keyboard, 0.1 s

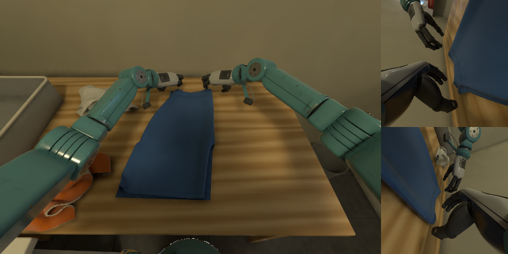R 102 452 548, -2 86 51, -96 -16 23, 55, tips 15 12 124, 21 82 125, 4 82 125. L -87 470 580, -6 79 61, -93 18 -32, 56, tips 15 -11 124, 21 -83 126, 4 -82 125. Base. Head 0 53. Camera 528, 0 79 61, 100 0 0

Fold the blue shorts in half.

R> a3 f6 w8 i2 e2 L> f2 w1
